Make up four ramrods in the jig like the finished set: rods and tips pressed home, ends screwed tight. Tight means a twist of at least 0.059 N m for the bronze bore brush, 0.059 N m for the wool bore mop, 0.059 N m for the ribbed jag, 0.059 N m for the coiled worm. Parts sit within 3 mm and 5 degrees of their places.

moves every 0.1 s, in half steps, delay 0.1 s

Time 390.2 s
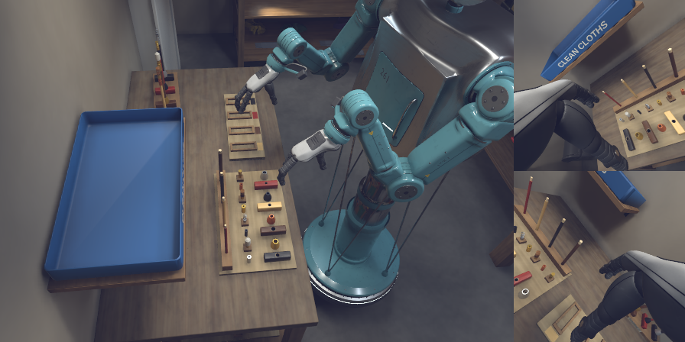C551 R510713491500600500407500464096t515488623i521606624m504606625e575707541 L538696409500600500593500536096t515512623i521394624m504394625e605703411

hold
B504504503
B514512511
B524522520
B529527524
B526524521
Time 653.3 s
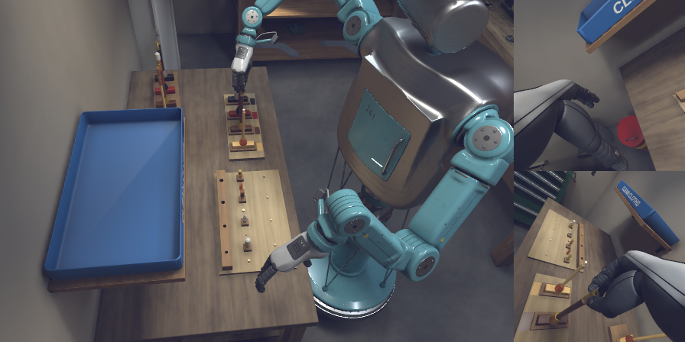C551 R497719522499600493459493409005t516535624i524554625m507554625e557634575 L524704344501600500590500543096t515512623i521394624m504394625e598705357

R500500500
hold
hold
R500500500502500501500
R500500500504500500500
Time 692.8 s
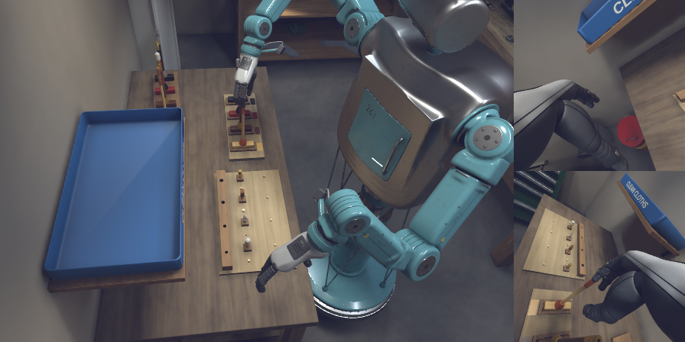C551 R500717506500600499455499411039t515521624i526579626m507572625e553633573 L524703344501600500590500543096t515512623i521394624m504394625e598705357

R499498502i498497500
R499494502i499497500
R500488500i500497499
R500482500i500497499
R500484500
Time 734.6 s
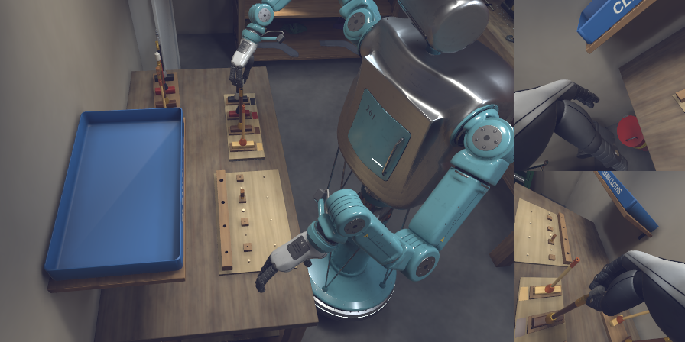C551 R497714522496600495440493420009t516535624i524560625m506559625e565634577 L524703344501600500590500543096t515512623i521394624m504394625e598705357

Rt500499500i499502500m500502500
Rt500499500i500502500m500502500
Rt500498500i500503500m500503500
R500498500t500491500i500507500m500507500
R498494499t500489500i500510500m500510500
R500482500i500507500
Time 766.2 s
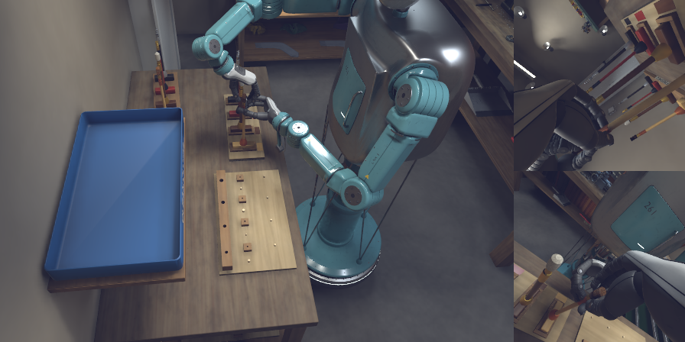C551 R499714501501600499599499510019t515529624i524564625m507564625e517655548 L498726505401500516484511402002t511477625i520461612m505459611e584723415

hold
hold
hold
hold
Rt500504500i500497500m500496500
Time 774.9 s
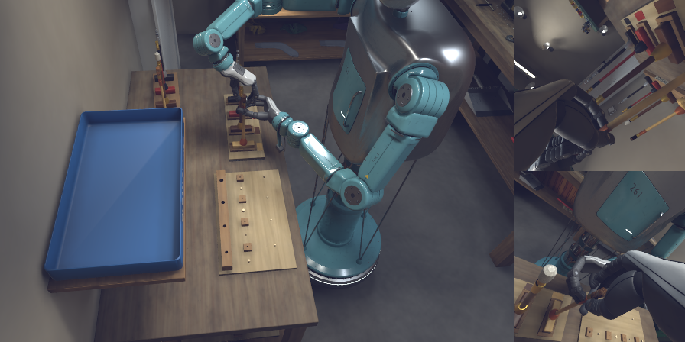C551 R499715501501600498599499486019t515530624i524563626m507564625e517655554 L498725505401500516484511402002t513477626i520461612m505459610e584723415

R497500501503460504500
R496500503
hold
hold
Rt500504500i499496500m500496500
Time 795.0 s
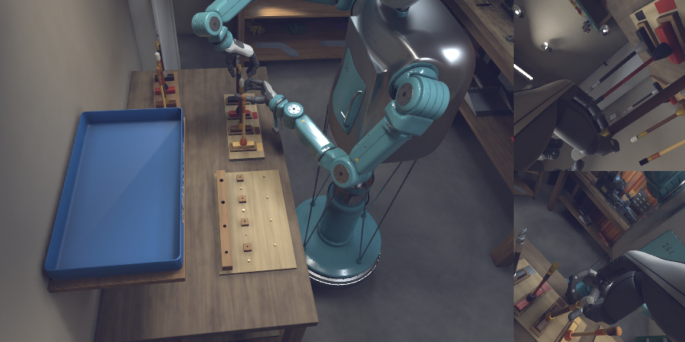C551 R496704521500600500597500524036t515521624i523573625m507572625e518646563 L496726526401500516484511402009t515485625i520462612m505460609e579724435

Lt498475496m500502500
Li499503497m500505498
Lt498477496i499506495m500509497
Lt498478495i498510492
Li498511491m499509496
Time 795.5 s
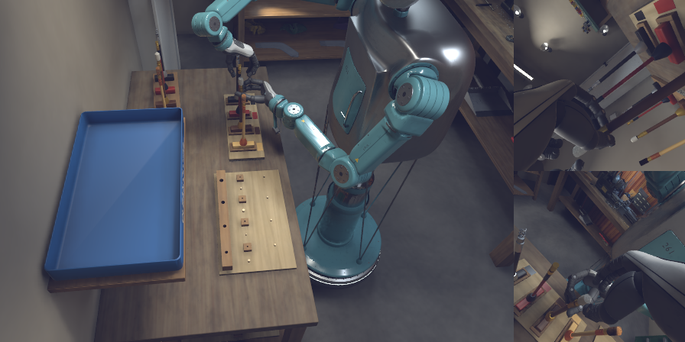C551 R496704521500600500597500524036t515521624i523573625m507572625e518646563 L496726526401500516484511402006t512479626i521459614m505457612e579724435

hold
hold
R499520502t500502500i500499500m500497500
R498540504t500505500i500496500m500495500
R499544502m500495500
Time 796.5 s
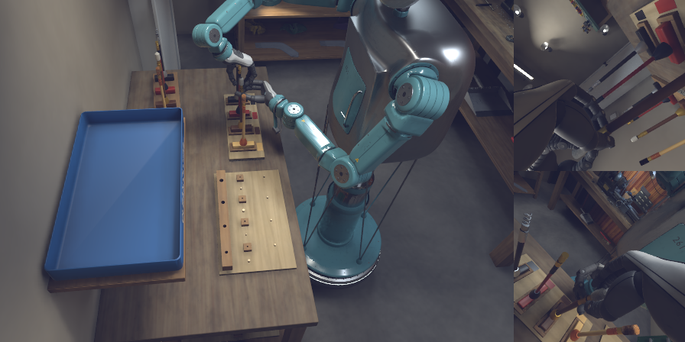C551 R496714522501600500597499524022t516527624i523566625m507563625e517651563 L496726526401500516484511402005t511480626i520461612m505459612e579724435

Rt499503500m500495500
Rt500504500i500496500m500500499
Rt500504500i500496500m500501499
R500502500t500499500i500496500
Ri500496500
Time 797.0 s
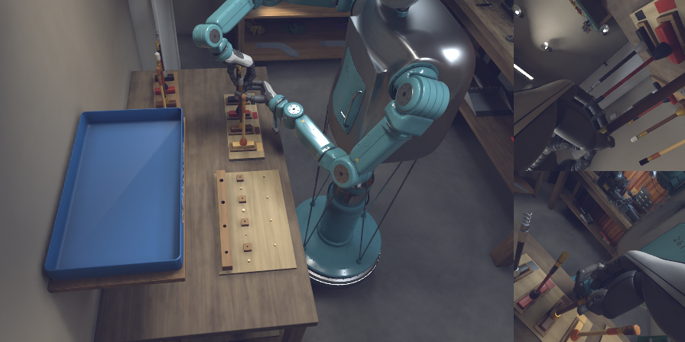C551 R496714522500600500597500524014t515532624i523561625m507561625e517652563 L496726526401500516484511402005t511480626i520461612m505459612e579724435

R500502500500506500500i500496500
R500502500500546500500i500496500e506496528
R500502500500588500500i500495500
R501500503500608500500t500504500i500499500m500499500
R501498503500612500500t501509498i499498499m500496499e530500596
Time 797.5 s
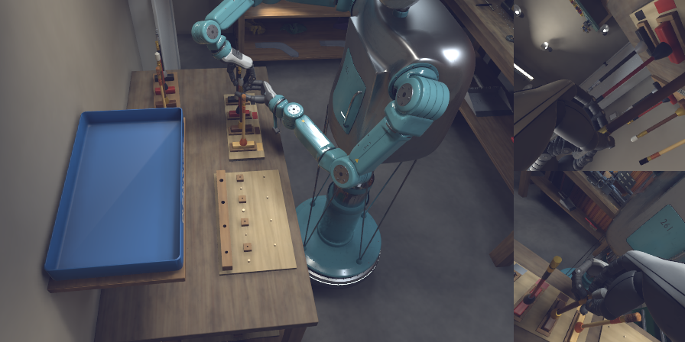C551 R496715522500600500600500492014t515530624i524555625m507561625e518652568 L496726526401500516484511402005t511480626i520461612m505459612e579724435

R502498501500612500500t501513497i499497498m499494498
R501498498499612502500t501511497e545488597
R500498500497614501500t501510497i499495498m499492497
R500498500497612501500e554474581
R500498500498600499500
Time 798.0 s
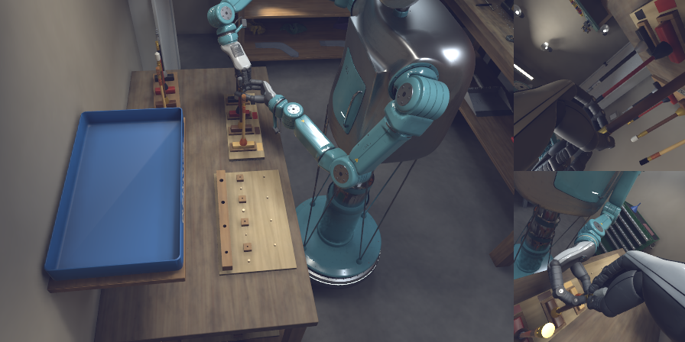C551 R496715522500600501543501410006t516536623i523554625m506561625e529650593 L496725526401500516484511402006t511481626i520461612m505459612e579724435

R499498497500586500500t500509497e529456535
R498500499499578502500e523444516
R500498500499568502500
R502498501500558500500e508460497
R500500500500554500500e505488503
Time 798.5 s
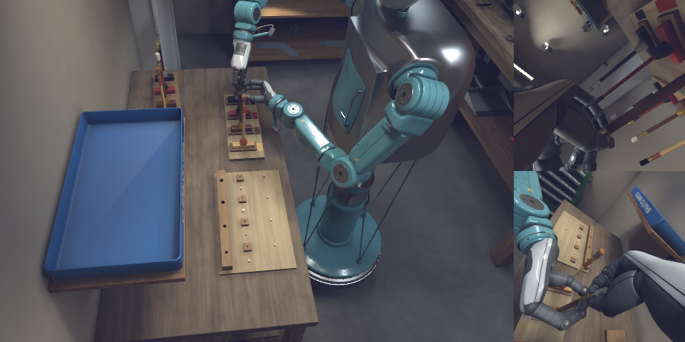C551 R497715522500600500466500406006t516536623i523553624m506561625e537638602 L496725527401500516484511402006t510481626i520461612m505459612e579724435

R500500500500558500500e504524511
R500500500500570500500e501556516
R497500501500582500500e491568504 Le504500502
R496498500499594502500
R496496500499604502500t499508498m500492497 L499500497
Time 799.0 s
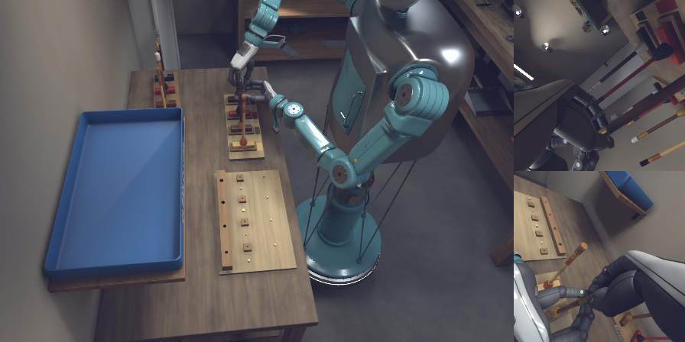C551 R497715522501600501419501441005t516537623i523553624m506561625e537646603 L496726527401500516484511402005t509480626i520461612m505459612e578724434

R498500499499612502500
R498500499502614501500e439504402
R497500501502614501500e446498399
R499498502502612501500e457496398
R501498503503612499500t499510497m500491497e468476403
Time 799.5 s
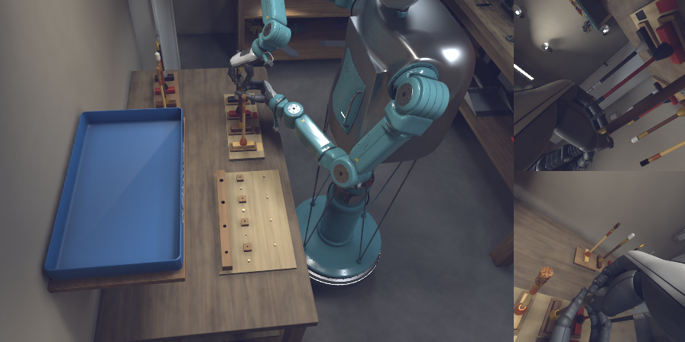C551 R496715521500600499407501537005t515536624i523552624m506560625e523649583 L496725527401500516484511402005t509480625i520461612m505459612e579724435

R501498503503612499500e478450402
R500498500502588501500e489454425
R500498500501544503500
hold
hold
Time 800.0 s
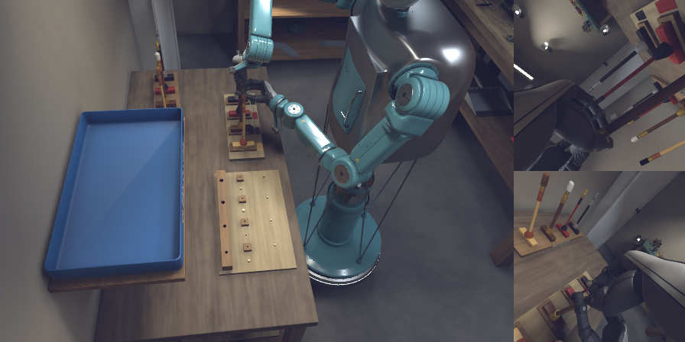C551 R496715521500600500463500593004t515537624i523552624m507560626e518642563 L496725526401500516484511402005t508480625i520461612m505459612e579724435

hold
Rt500508498i500497500m499493497
R500496500t500503499i500499500m500497499
Rt500499500i500501500m500501500
Rm500501500
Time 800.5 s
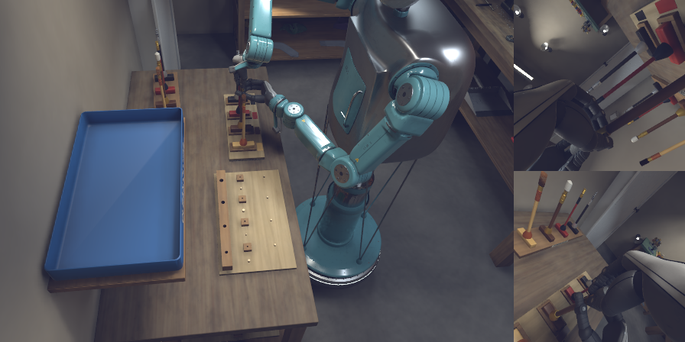C551 R496715521500600500463500593005t515536624i523552625m507560626e518642563 L496726527401500516484511402005t508480625i520461612m505459612e579724435

Rt500499500i500502500m500502500
Rt500498500i500503500m500502500
Rt500495500i500507500m500504499
Rt500493500i500510500m500504499
Ri500511500
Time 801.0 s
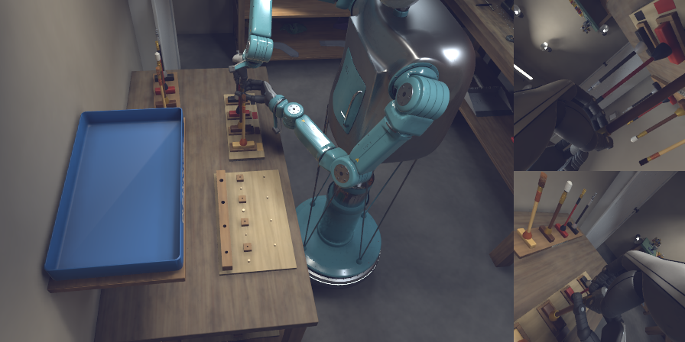C551 R496715521500600500463500593013t515532624i523557625m507563626e518642564 L496726526401500516485511402005t508480625i520461612m505459612e579724435

Rt500498500i500506501m500501500
R500500500500496500500i500502501
R500500500500460500500t500501500i500499500
R500500500500416500500i500499500e513476545
R502500501500392500500
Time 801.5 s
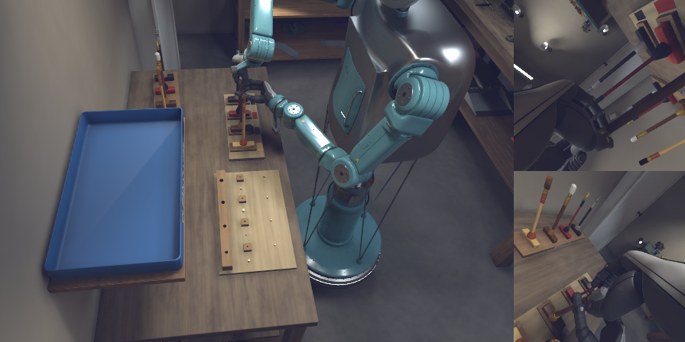C551 R496715521500600500453500588023t515528624i523566625m507566626e519641565 L496726526401500516484511402005t509480625i520461612m505459612e579724435

R504500502500388500500e528476581
R502500501498388499500
R500498500498388499500e547490598
R501498503500388500500
R501500503500390500500e554492581
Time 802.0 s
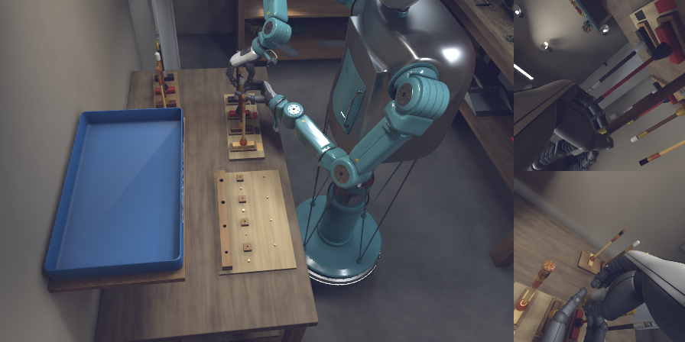C551 R496715521500600500400500505023t515528624i524566625m507566626e527636587 L496726526401500516484511402005t509480625i520461612m505459612e579724435

R501500503500396500500
R500500500499404497500
R498500499498420499500e511446487
R496498500497442501500
R496496500499458502500e498464477
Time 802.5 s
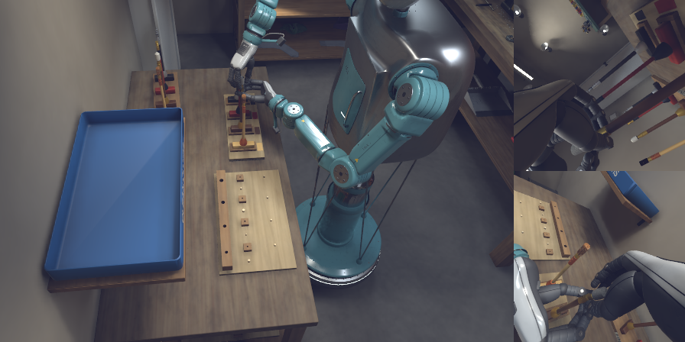C551 R497715522501600500435501424023t515528624i524565625m507566626e536629598 L496726527401500516484511402005t509480625i520461612m505459612e579724435

R496498500499462502500
R498500499500462500500
R501500498500462500500e499568533
R502500501500454500500e496584530
R501500503500434500500e494592517
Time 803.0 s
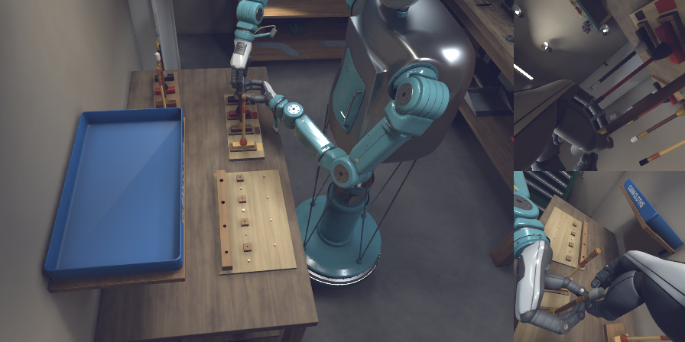C551 R496714522500600500466500406023t515528624i524565625m507566626e536633599 L496726527401500516484511402005t509480625i520461612m505459612e579724435

R501500503500418500500e478588491
R500500500500404500500
R498500499500392500500
R499498497500386500500e447518415
R499500497500386500500
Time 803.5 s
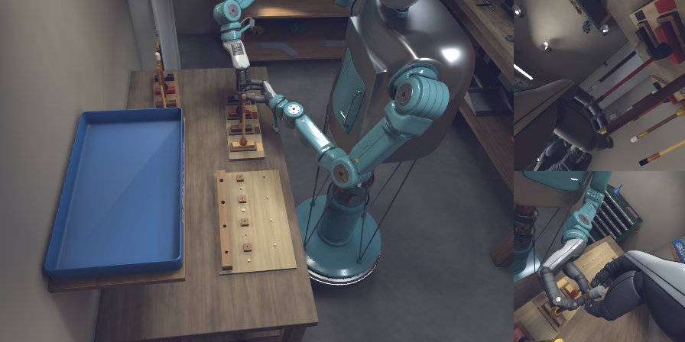C551 R496714522500600500542500409023t515528624i524565625m507566626e529651594 L496726527401500516484511402005t509480625i520461612m505459612e579724435

R498500499500386500500e456504400
R500500500502386501500e466494402
R498498499503388504500e473484406
R498498499503390504500
R498500499502424501500
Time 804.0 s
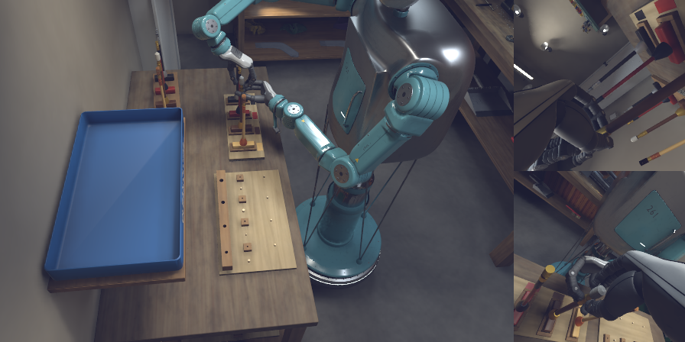C551 R496714522501600499600499490023t515528624i524565625m507566626e519652569 L496726526401500516484511402005t509480625i520461612m505459612e579724435

R497500501502468501500
hold
R499500502
Rt500501500i500498500m499497500
Rt500505500i500495500m499494500
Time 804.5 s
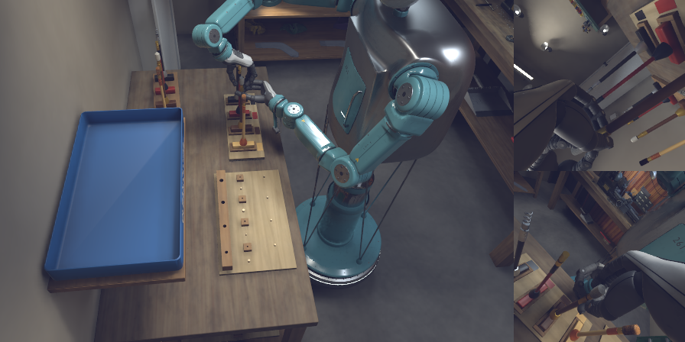C551 R496714522501600499597499524023t515528624i523565625m507566626e517652563 L496726527401500516484511402005t509480625i520461612m505459612e579724435

Ri500495500
Rt500504500i500494500m500494500
Rt500504500i500494500m500494500
Rt500504500i500499499m500499499
Rt500503499i500498499m500498498
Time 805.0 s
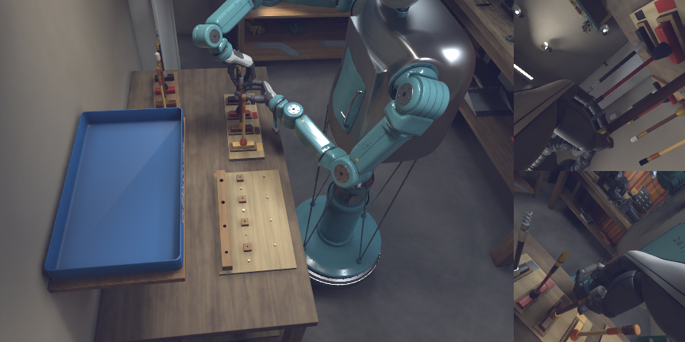C551 R496714522501600500597500524012t515533624i524559626m506559626e517652563 L496726526401500516484511402005t509480625i520461612m505459612e579724435

Rt501508497i499496498m500496497
R500500500500502500500t501512496i499493498m500492497
R500500500500536500500e504498520
R500500500500582500500i499493498
R501500503500606500500e519500579
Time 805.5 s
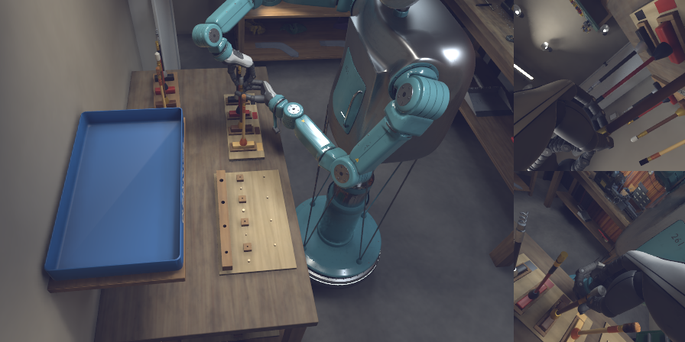C551 R496714522500600500599500514009t515534624i524558625m507559625e518652564 L496726526401500516484511402005t509480625i520461612m505459612e579724435

R501500503500612500500
R502500501500614500500t501512496e536494598
R502500501500614500500
R502498501500614500500e553484596
R502498501497612501500
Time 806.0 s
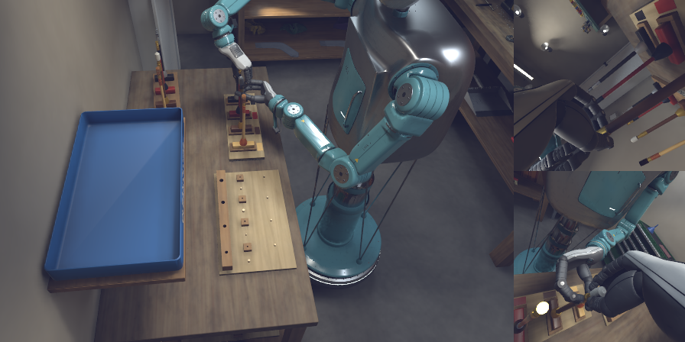C551 R496715522500600501564501423009t515534624i524558625m507558625e525651587 L496726526401500516484511402005t509480625i520461612m505459612e579724435

R502500501497602501500e546474564
R501500498500590500500
R501500498500582500500e526444520
R501500498497570501500
R503498499497560501500
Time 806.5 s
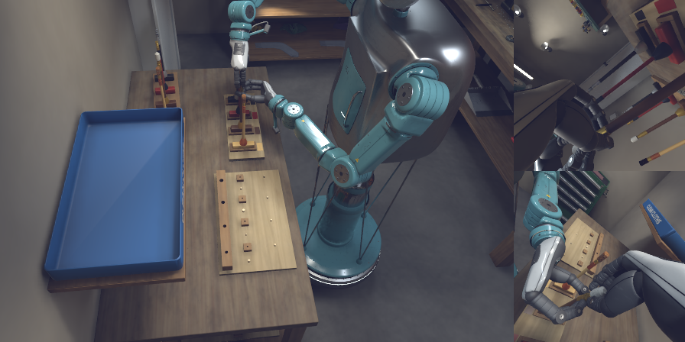C551 R496715522500600501480501402009t515534624i524558625m507558626e536642601 L496726526401500516484511402005t509480625i520461612m505459612e579724435

R503500499500556500500e507482504
R503500499501556498500e504522511
R501502498500566500500e500554518
R498500499500580500500e493564505
R497500501499592502500
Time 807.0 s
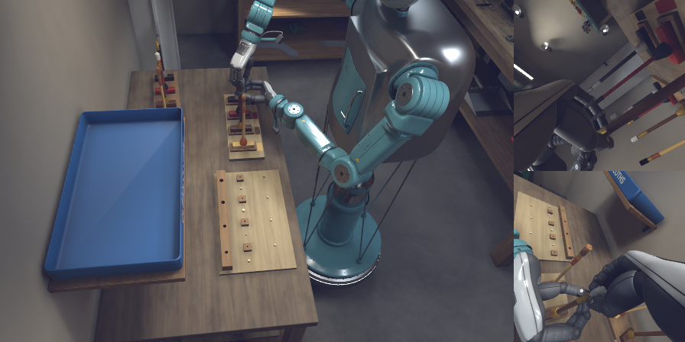C551 R497715522501600501431501427009t515534624i524558625m507559626e538641603 L496726526401500516484511402005t509480625i520461612m505459612e580724435

R496498498499602502500
R497500496499610502500
R499500497502614501500e438506409
R498500499502614501500e443500395
R498500499502614501500e454502401
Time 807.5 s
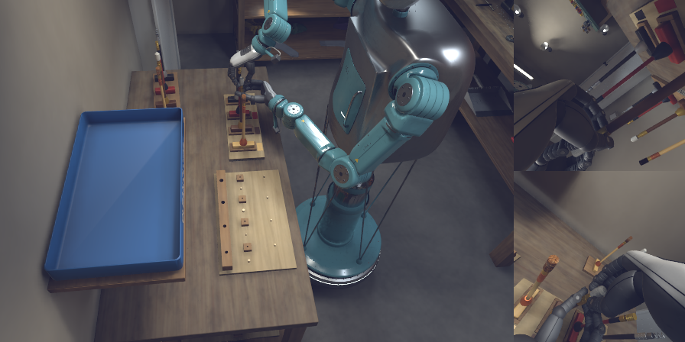C551 R497714522501600499401501513009t515534624i524558625m507559626e527649590 L496726526401500516484511402005t509480625i520461612m505459612e579724435

R500500500503614499500e464484402
R500502500503614499500t503512496e474456395
R498500499503596499500e486452417
R498498499503554499500
Lt505477496i500501500
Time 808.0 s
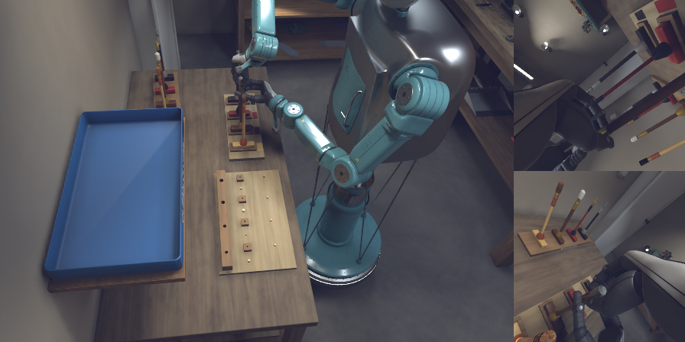C551 R496714521500600500461500592009t516534624i524558625m507558626e518642564 L496726526401500516484511402005t509480625i520461612m505459612e579724435

R501500503500504500500 Lt506478496i500502500
Re501492498 Lt506478496i500503499m498508495
Li500506497
Lt502479496i500508495
Li499510493
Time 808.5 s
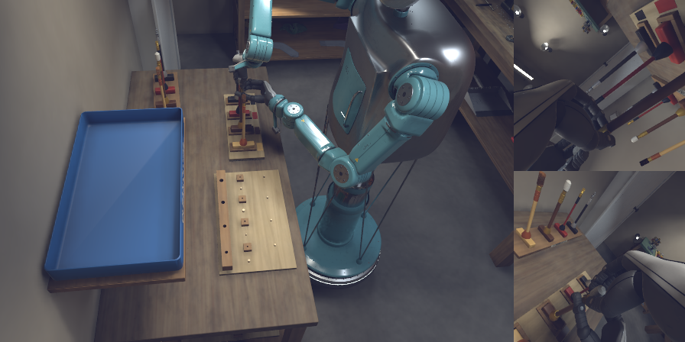C551 R496715521500600500464500593009t516534624i524558625m507558625e518641563 L496726527401500516484511402005t513479626i520460614m505458613e579724435

R500498500t501509497i499495498m499496498
Rt500503499i500498499m500499499
Rt500499500i500501500m500501500
Rt500499500i500502500m500502500
Rt500499500i500502500m500502500
R500498500t500499500i500503500m500503500
Rt500496500i500506500m500506500
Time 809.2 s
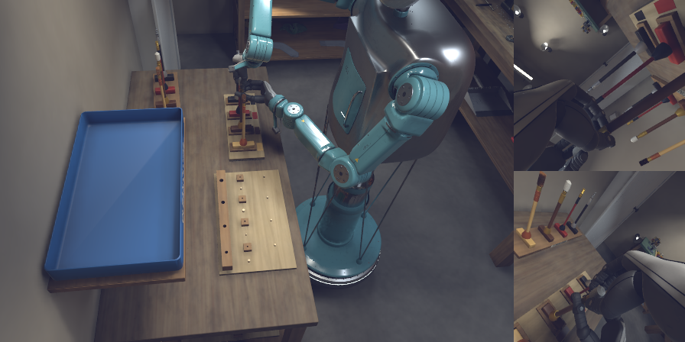C551 R496714521500600500464500593013t516531624i525560625m506560625e518641563 L496726526401500516484511402005t512480626i520461613m505459613e579724435

Rt500495500
Ri499503500
Rt499500500m500501500
R500500500500492500500
R500500500500454500500
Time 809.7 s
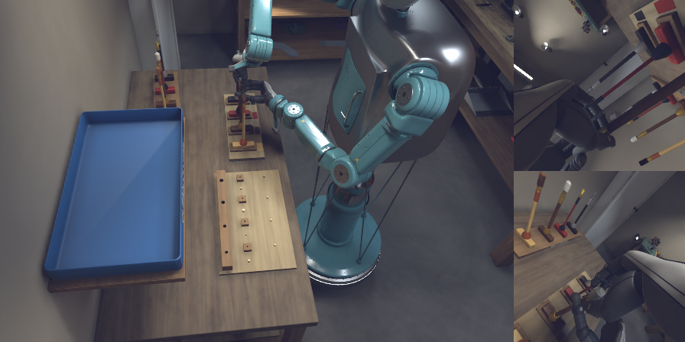C551 R496714521500600500463500593023t516527624i524565625m506566625e518641563 L496726526401500516484511402005t512480626i520461613m505459613e579724435

R500500500500412500500
R502500501500392500500e521474569
R504500502500388500500
R502500501498388499500e538486593
R502500501498388499500
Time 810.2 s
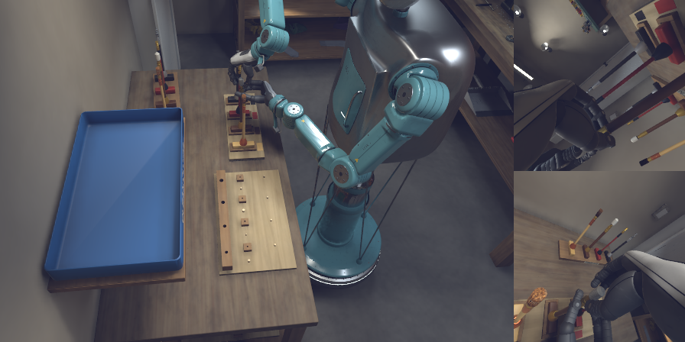C551 R496714521500600500410500544022t515528624i524565625m506566625e523636577 L496726526401500516484511402005t512480626i520461613m505459613e579724435

R502500501500388500500
R501500503500390500500e554514588
R499500502498402499500
R498500504498416499500
R499500502498424499500
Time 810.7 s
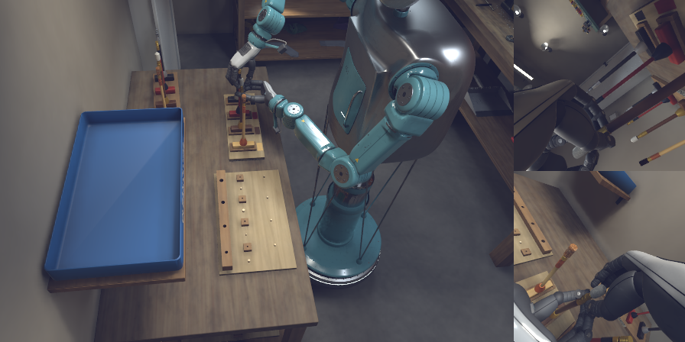C551 R497714522500600500415500448022t515528624i524565625m506566625e535637599 L496726527401500516484511402005t512480626i520461613m505459613e579724435

R497500501500436500500e504460488
R496498500499446502500e497478487
R496498500499450502500e499516506
R498500499500452500500e496554516
R500502500501442498500e490576515
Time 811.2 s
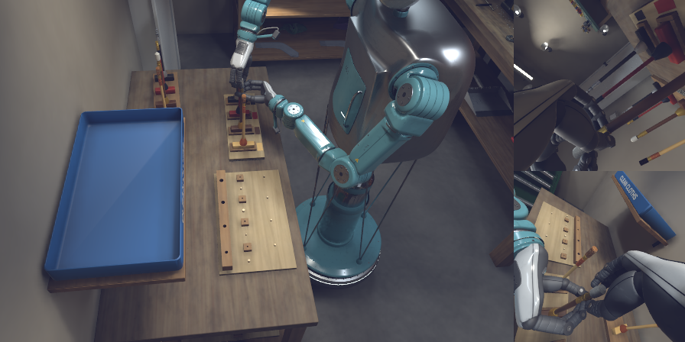C551 R496714522500600500457500410022t515528624i524565625m506566625e537633600 L496726526401500516484511402005t512480626i520461613m505459613e579724435

R500502500500426500500e486586502
R502500501500414500500
R502500501500404500500
R498498499499394502500
R498500499500388500500e448518416
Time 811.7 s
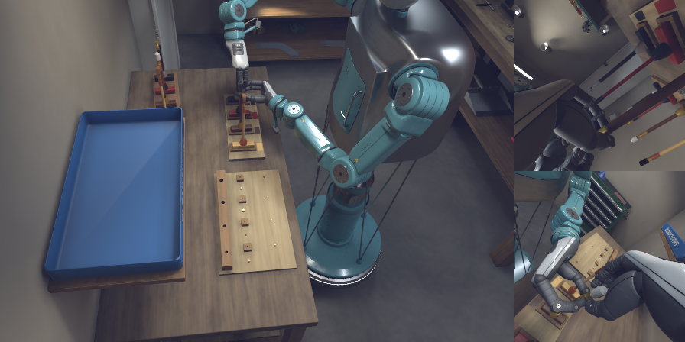C551 R496714522500600501525501403022t515528624i524565625m506566625e532651597 L496726527401500516484511402005t512480626i520461613m505459613e579724435

R498500499500386500500
R501500498500386500500e455506399
R501502498502386501500e465488400
R498500499503386504500
R497498501503392504500
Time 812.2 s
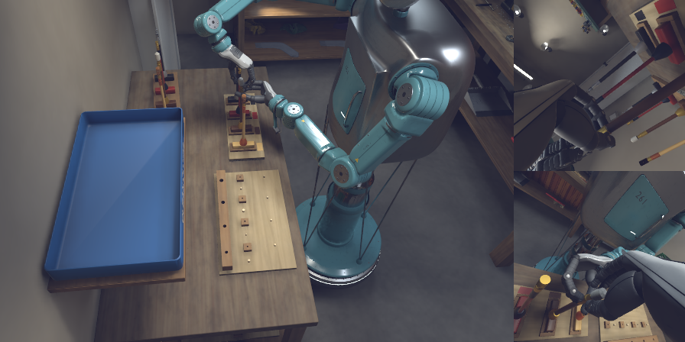C551 R496714522501600499596499472022t515528624i524565625m506566625e520653573 L496726526401500516484511402005t512480626i520461613m505459613e579724435

R499500502502430501500
R499500502502472501500e496492480
hold
hold
R500502500502500501500t500502500i500498500m500498500
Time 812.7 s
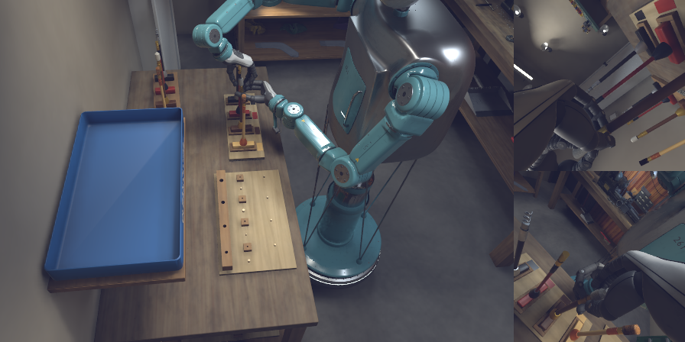C551 R496714522500600499597500524022t515528624i524565625m506566625e517652563 L496726527401500516484511402005t512480626i520461613m505459613e579724435

Rt500505500i500496500m500495500
Ri500495500m500495500
Rt500504500i500495500m500495500
Rt500504500i500495500m500495500
Rt500499500i500495500m500500499
